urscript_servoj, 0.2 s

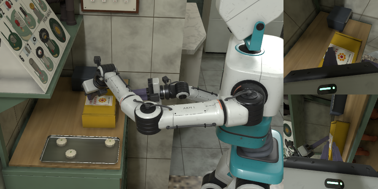R joints 2 3 -33 117 -24 -40 115, 549 -17 91, 95 28 -16, -15 -5 -99, 13. L joints 83 23 -82 71 77 -54 8, 679 30 95, 47 -41 -78, -66 -76 0, 0. Torso joints 358. Base. Camera 133 1212 964, 22 -81 -55, -96 -28 3
servoj([0.0382, 0.0577, -0.5767, 2.0436, -0.4221, -0.7014, 2.0157]) # right
rq_move(229) # right
servoj([1.4399, 0.4006, -1.4342, 1.2432, 1.3386, -0.9444, 0.1441]) # left
rq_move(255) # left
set_torso([0.358])
set_base([0.000, 0.000, 0.0000])

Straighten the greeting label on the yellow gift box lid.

servoj([0.0059, 0.0884, -0.5404, 1.9981, -0.4177, -0.6084, 2.0368]) # right
servoj([1.4340, 0.4238, -1.4436, 1.3169, 1.3070, -0.9521, 0.2062]) # left
